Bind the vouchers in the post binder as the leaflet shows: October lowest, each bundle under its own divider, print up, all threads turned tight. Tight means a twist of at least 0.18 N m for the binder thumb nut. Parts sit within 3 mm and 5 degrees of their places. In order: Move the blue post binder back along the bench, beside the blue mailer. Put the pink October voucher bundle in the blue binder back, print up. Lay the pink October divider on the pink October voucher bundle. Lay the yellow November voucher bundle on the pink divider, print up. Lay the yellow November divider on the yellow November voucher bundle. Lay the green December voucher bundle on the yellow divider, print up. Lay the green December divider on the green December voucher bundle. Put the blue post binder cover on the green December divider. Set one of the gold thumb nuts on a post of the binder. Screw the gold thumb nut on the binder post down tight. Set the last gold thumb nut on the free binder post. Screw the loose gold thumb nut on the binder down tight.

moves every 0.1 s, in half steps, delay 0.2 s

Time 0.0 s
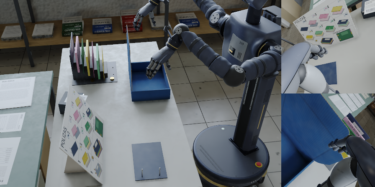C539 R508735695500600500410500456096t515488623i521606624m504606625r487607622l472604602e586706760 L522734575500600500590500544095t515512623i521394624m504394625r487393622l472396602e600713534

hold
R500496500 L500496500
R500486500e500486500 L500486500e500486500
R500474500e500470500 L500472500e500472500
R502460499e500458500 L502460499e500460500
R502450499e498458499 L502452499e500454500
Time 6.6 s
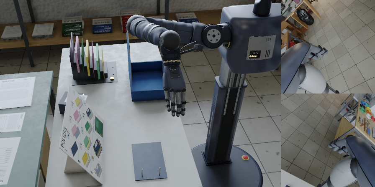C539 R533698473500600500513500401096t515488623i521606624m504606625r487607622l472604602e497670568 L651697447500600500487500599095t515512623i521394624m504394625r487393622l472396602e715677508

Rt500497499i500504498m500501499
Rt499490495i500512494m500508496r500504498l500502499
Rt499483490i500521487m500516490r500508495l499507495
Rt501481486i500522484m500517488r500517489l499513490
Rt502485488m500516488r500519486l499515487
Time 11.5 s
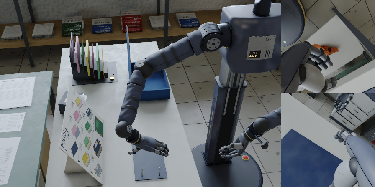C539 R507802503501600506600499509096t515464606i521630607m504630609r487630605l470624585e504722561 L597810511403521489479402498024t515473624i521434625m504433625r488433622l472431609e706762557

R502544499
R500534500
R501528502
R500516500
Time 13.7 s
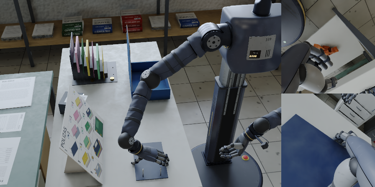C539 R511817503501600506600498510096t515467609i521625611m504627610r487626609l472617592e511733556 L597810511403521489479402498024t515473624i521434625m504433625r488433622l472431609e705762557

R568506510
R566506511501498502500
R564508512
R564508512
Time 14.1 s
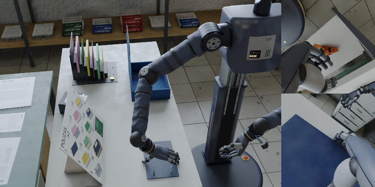C539 R524817505500600506599499510096t515467609i521625611m504627611r487625609l472617592e509731562 L597810511403521489479402498024t515473624i521434625m504433625r488433622l472431609e705762557

R566508511
R566508511501498502500
R566508511
R566508511
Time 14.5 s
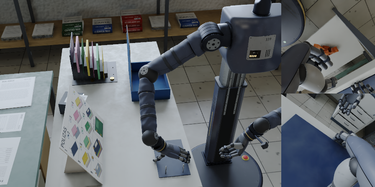C539 R537817507501600505599499511096t516467610i521625611m504627610r487625609l472617592e509732565 L597810511403521489479402498024t515473624i521434625m504433625r488433622l472431609e705762557

R562508510502498501500
R553504509t499504503i500499501
R535502506t500502502
R516502504499500498500t501500500i499501499m500501499r500501499
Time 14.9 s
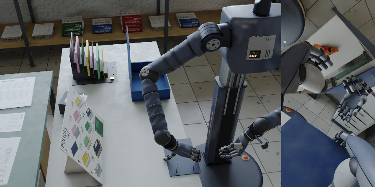C539 R549818509499600506599500512096t516466608i521624611m504626611r487625609l472617592e510734567 L597810511403521489479402498024t515473624i521434625m504433625r488433622l472431609e705762557

Rt501499499i500502498m500503498r500503498l500502498
Rt501499498i500503497m500503497r500503497l499503497
Rt500500499
Rr500501499l500501499
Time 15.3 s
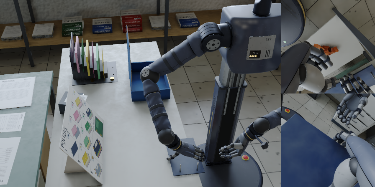C539 R552818509499600506599500513096t516464607i521626610m504628610r487627608l472618591e511735567 L597810511403521489479402498024t515473624i521434625m504433625r488433622l472431609e705762557

hold
hold
Rt501501501
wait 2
R501474502
R501446502t501502502
R500420500t500501501i500501499r500502498l499503496e465444500
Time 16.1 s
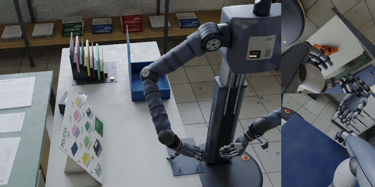C539 R553817509500600506599500512096t516464606i521628608m504629608r487628607l471620589e510734567 L597810511403521489479402498024t515473624i521434625m504433625r488433622l472431609e706762557

R500406500t499499500i500502499m500501500l498505494 L498500501
R500398500t499499499r500502498l499504495 L485504498
R502396499t499499499l499504495 L467508495
R499396498 L459510496
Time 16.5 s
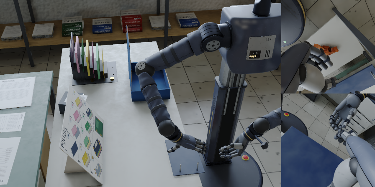C539 R552802509500600506599500512096t516465607i521629608m504629608r487630605l471621588e504724568 L597810511403521489479402498024t515473624i521434625m504433625r488433622l472431609e705763557

R499396498 L459512496
R502396499 L460512498500498500500
R502396501 L460510498e460498491
R501398502 L461510497
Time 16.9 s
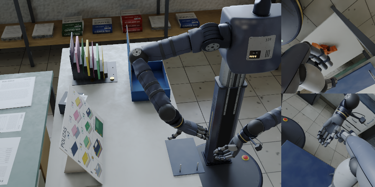C539 R552780509500600505599499512096t515464607i521630607m504630608r487631604l470624585e498706567 L589812510403521489479402498024t515473624i521434625m504433625r488433622l472431609e698763555

R498404501 L467508495
R498424499 L480506498
R498444499 L494502500
R500470500
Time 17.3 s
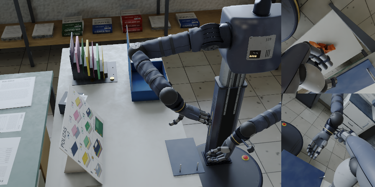C539 R553756509500600505599499513096t515464606i521630607m504630608r487631604l470624584e497706571 L580815509403521488480402498024t515473624i521434625m504433625r488433622l472431609e688763554

hold
R500498500
hold
hold
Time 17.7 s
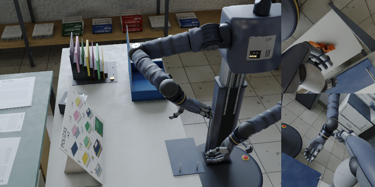C539 R553751509500600506599499512096t515464606i521630607m504630608r487631604l470624584e497706571 L580815509403521488479402498024t515473624i521434625m504433625r488433622l472431609e688763554

hold
Le503496489
L500500500e510488470
Le512480459
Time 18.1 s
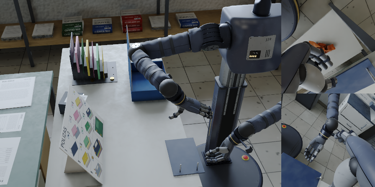C539 R552750509500600506599499512096t515464606i521630607m504630608r487631604l470624584e497706571 L580815509403521488479402498024t515473624i521434625m504433625r488433622l472431609e688763554

Le512476457
L498500499e505478461
L480502498e481490481
R501500502 L460502498
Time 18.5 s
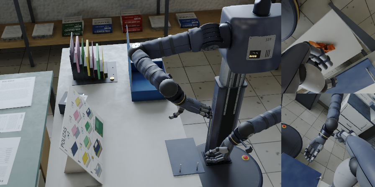C539 R552750509500600506599499512096t515464606i521630607m504630608r487631604l470624584e497706571 L580815509403521488480402498024t515473624i521434625m504433625r488433622l472431609e691759547

L453502498
L457502496
L466502498
L472500498
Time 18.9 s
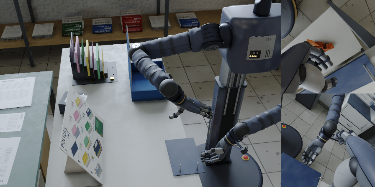C539 R553750509500600506599499512096t515464606i521630607m504630608r487631604l470624584e497706571 L573815508403520488480402498024t515473624i521434625m504433625r488433622l472431609e684758544

hold
hold
L500500500
Lt500496500i500503500m500504500r500504500l500504500
